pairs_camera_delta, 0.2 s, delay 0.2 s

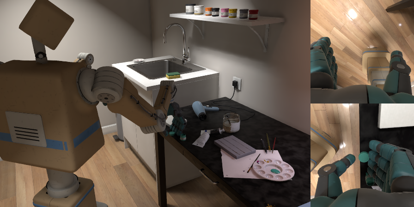R 91 155 1620, 9 92 38, 90 -24 36, 36, tips 0 -34 181, 43 28 184, 14 28 184, -14 28 184, -43 28 184. L -398 -16 1764, 5 93 37, 94 8 -32, 156, tips 0 97 180, 43 -93 183, 14 -93 183, -14 -93 183, -43 -93 183. Camera 1525, -5 -93 -37

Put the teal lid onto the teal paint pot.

R: position x=-2 y=+0 z=-1 rotation rx=-0.2 ry=-0.1 rz=+0.1 grip=-2 thumb thumb_x=+0 thumb_y=+1 thumb_z=+0 index index_x=+0 index_y=+1 index_z=+0 middle middle_x=+0 middle_y=+1 middle_z=+0 ring ring_x=+0 ring_y=+1 ring_z=+0 little little_x=+0 little_y=+1 little_z=+0 | L: position x=+0 y=+0 z=+0 rotation rx=+0.1 ry=+0.0 rz=+0.0
